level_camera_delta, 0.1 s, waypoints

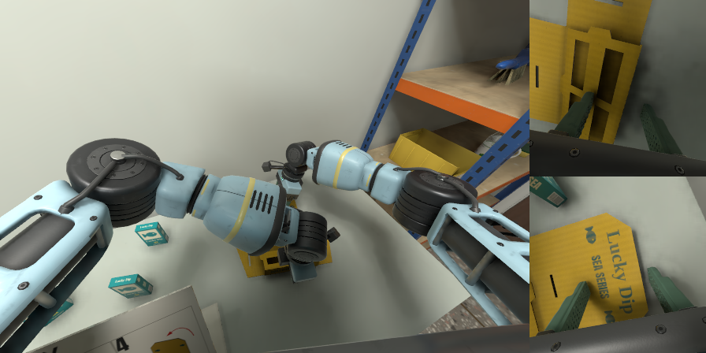R 48 538 427, -29 95 -11, -17 6 98, 77. L 74 528 208, -2 99 15, 17 15 -97, 62. Base. Camera 560, 0 69 72, 100 0 0

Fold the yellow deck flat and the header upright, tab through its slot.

R500494500495500500500 L500504498500500500499 B499500500
